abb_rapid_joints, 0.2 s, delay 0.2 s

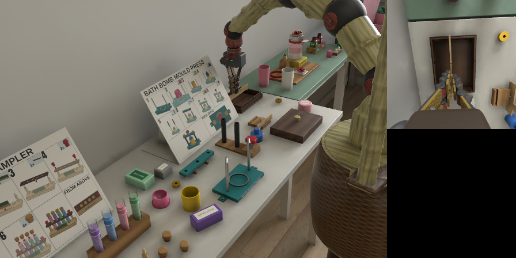R joints 15 51 17 57 0 54 66, 772 -192 75, 0 0 -100, -99 -16 0, 3. Torso joints 244. Base. Camera -325 990 820, 66 -55 -51, -67 -74 -8
MoveAbsJ [14.5,51.0,16.8,57.5,-0.2,54.1,66.1], vmax, fine, tool0;
g_MoveTo 3.3;
Set_torso [244.2];
Set_base [0.0,0.0,0.0];

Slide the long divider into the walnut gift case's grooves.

MoveAbsJ [14.6,51.0,16.9,57.6,-0.1,53.8,66.1], vmax, fine, tool0;
g_MoveTo 0.0;
Set_base [0.1,-0.1,0.0];
